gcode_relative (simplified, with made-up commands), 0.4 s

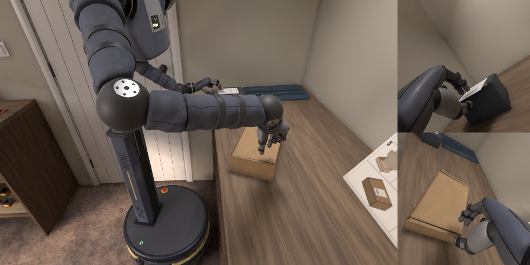R 508 -198 1006, -3 6 -100, 37 93 5, 28, tips 15 25 124, 24 69 126, 6 68 125, -10 40 66, -21 39 59. L 273 395 940, 77 29 -57, -54 -20 -82, 19, tips 15 -30 124, 23 -64 126, 6 -64 125, -10 -40 66, -22 -39 59. Base. Camera 442 -782 1439, -20 81 -55, 98 21 -5

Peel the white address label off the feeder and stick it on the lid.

T1 G91 G1 X0.0 Y0.0 Z0.0 A0.0 B0.0 C0.0 S28.0
T2 G91 G1 X0.0 Y0.0 Z0.0 A0.0 B0.0 C0.0 S6.8
T2 M100 (thumb) 0.2 -4.6 0.0
T2 M100 (index) 0.1 7.0 0.1
T2 M100 (middle) 0.0 4.8 0.1
